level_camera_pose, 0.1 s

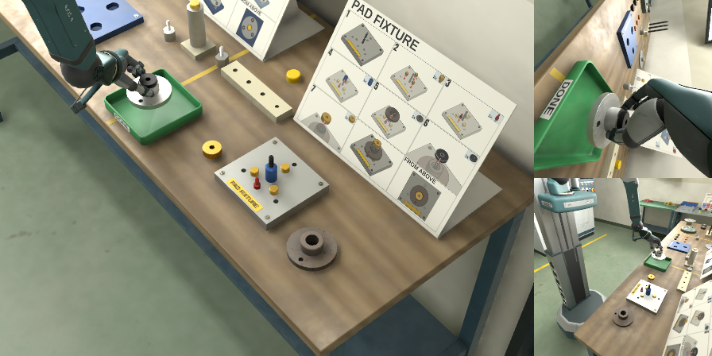R -262 1233 1338, 63 76 16, -26 1 97, 22, tips 17 21 124, 16 72 125, 7 45 63. Camera 1320, -1 75 66, 100 1 0
R435808584563576516474501597022t500500500i500500500m500500500

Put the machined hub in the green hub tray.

R435808585563576517474500597007t500536487i505462485
